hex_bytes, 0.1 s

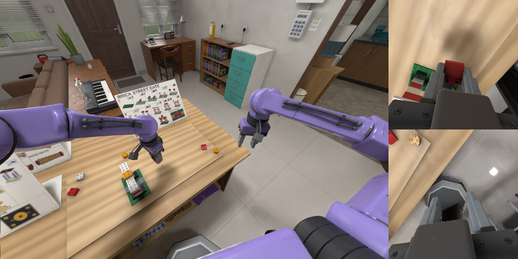R 221 430 351, 0 100 0, 100 0 -9, 45. L -178 528 342, 0 100 1, 78 0 -63, 31. Base. Camera 671, 0 70 71, 100 0 0

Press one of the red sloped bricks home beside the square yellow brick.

80080080080080080086578E7807C5803803654FFF800800800
